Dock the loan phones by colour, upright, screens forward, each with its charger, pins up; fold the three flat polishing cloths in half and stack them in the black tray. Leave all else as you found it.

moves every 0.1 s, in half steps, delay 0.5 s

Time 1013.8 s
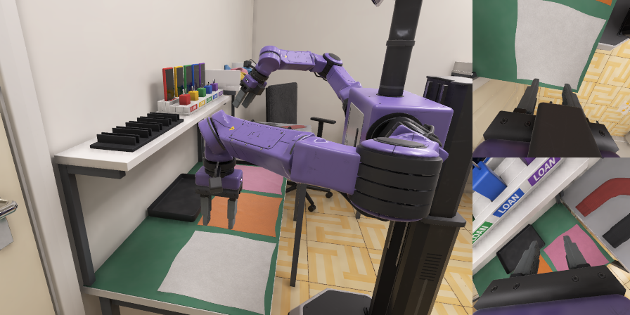C521 R503557540454585525567515573048e598517573 L490596390499600500598501479048e547537329

R512570449482536488500 L514526568500500498500
R512568449480536488500 L517530574
R512568449480536488500 L516530578e453496544
R512568449480536488500 L517532581
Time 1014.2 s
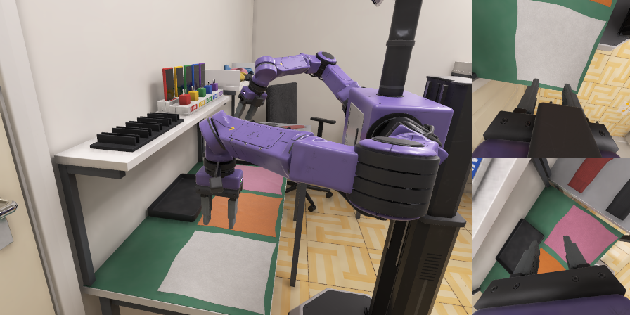C521 R505569531465590524582517555048e590516571 L490597392499600500598501479048e546537329

R512568449482536488500 L517532581
R512570449482536488500 L517532581
R512570447482536488500 L515530580
R512570447482534488500 L515532580
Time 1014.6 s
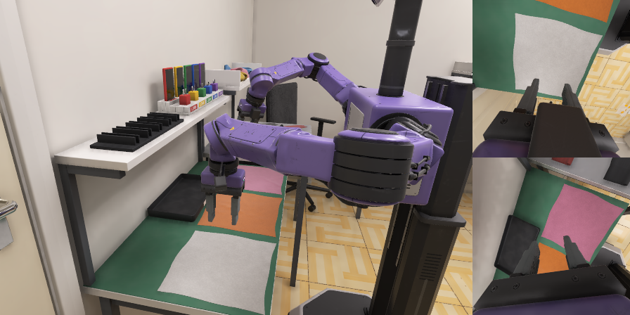C521 R507580523476595521592516535048e582517568 L492601402500600500598500479048e541535334

R512570447482534488500 L516532578e458508561
R512574449483530491500 L516536576
R510580449485528491500 L517540574
R511588451487522493500 L516546568
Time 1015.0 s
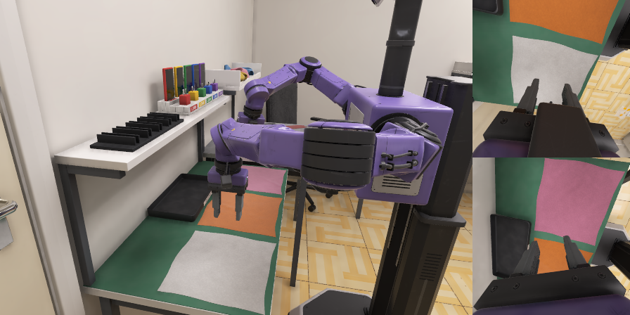C521 R509592514486598515598512513048e574521565 L495606415500600499598500479048e533534343

R509590455491516494500 L515552562
R507586463493512497500 L511554551
R506578469 L509556540e480530539
R504566480496506499500 L505552525
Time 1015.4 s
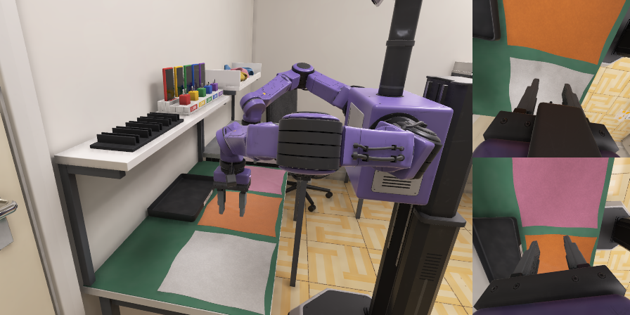C521 R511604506495600507600506492048e567527563 L497612429500600499598500479048e525534353

R502554488 L505548517
R501542494 L502542509
R500534498 L501534504
R500524500 L500526500
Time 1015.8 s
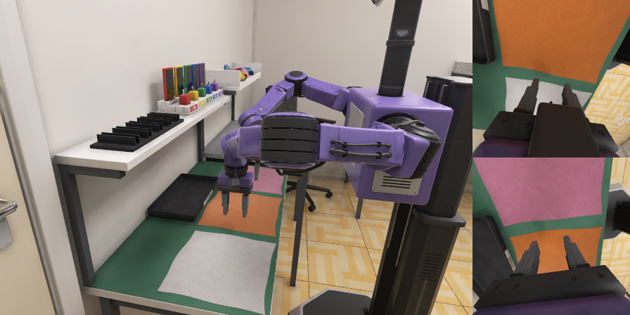C521 R512618498500600501598501481048e561535560 L500620439500600499598500479048e520537363

R500516500 L500518500
hold
hold
hold
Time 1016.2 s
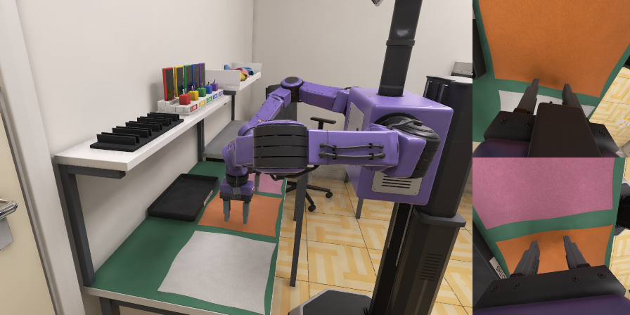C521 R513629495500600500598500479048e558541558 L500628443500600500598500479048e518541368

R502500500
hold
hold
R500500500 L500502500
